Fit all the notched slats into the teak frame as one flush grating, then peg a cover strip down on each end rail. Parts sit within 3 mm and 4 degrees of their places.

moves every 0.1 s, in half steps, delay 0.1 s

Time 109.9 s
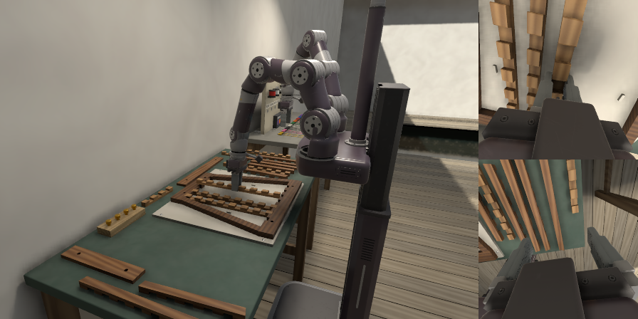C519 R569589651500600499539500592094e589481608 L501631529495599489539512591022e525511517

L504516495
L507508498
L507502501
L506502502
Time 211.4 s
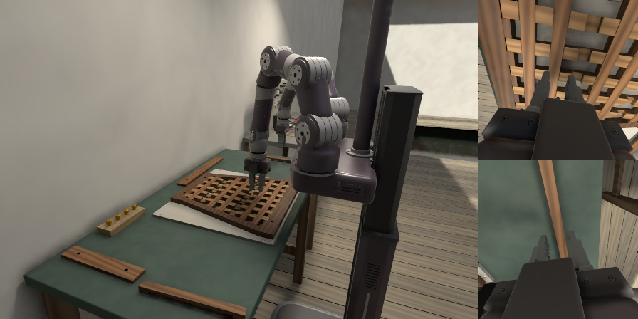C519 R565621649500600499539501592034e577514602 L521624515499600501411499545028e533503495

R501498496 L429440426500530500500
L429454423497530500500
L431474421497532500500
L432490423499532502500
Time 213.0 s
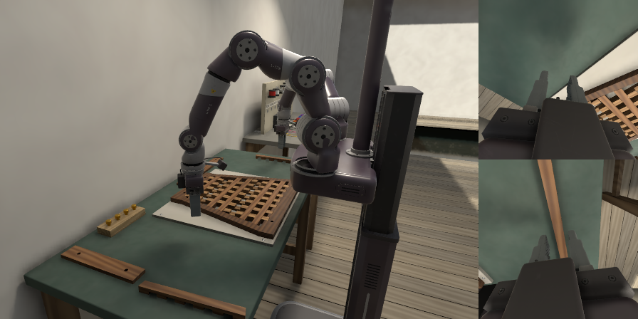C519 R565621649500600499539501592034e577515602 L469612443500600501486499599034e507497444

L487500396499532502500
L497500394499532502500
L511500396497532500500
L522500398497532500500
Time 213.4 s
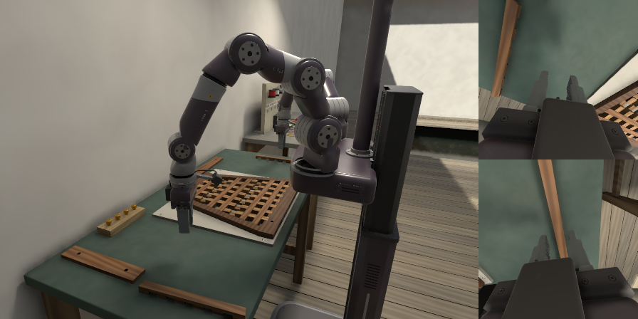C519 R565621649500600499539501592034e577515602 L467612421500600501510499599034e507499432

L534500405499530502500
L542500415499528502500
L537500439497522500500
L523500464497514500500
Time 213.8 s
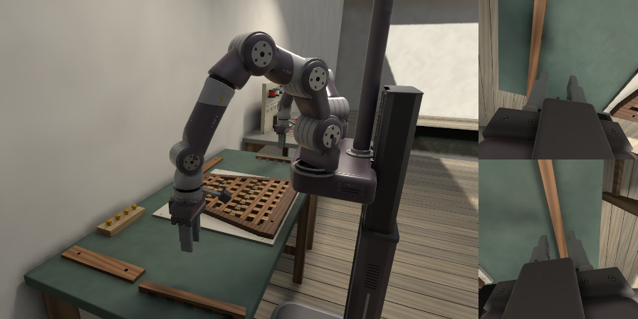C519 R565621649500600499539501592034e577515602 L474612405499600501528500596034e510499423

L512498484
hold
hold
hold
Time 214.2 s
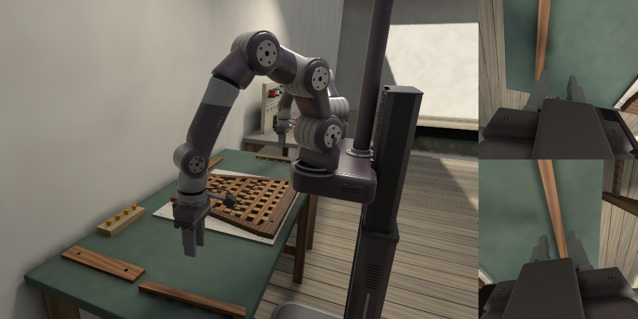C519 R565621649500600499539501592034e577515602 L476612402499600500532501595034e512499421

L501500498
hold
R503496497 L501502498
hold
R501498498
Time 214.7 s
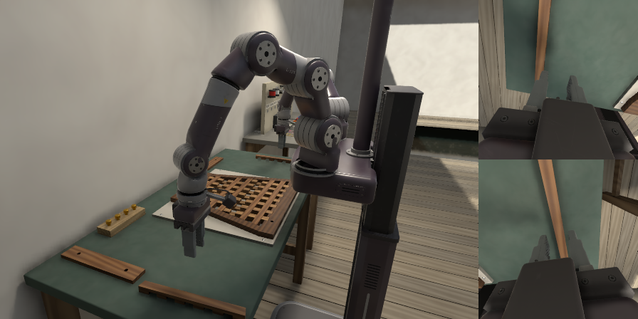C519 R565621649500600499539501592034e577515602 L476613402499600499532501595034e511499421

L501498498
hold
R503502497
R511520494
R519540490
R522552490
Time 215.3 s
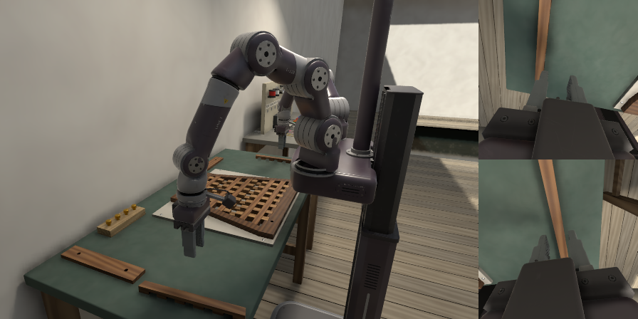C519 R566623649500600499539501592034e578516602 L476613402499600499532501595034e511499421

R521556491
R515550492
R510538495
R504524498
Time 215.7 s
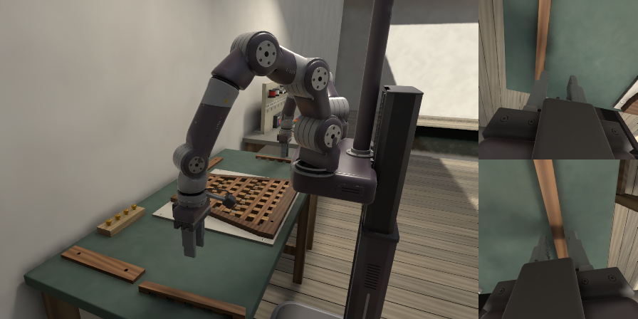C519 R570635647500600499539501592034e579523605 L476613402499600499532501595034e511499421

R501512498
R501504498
R501500498
hold
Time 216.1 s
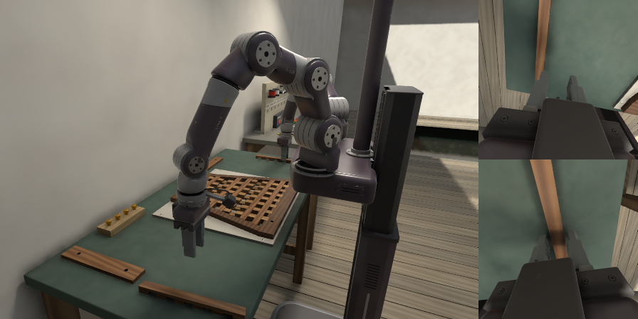C519 R570639647500600499539501592034e579526606 L476613402499600499532501595034e511499421

R501498498502500501466
hold
hold
hold
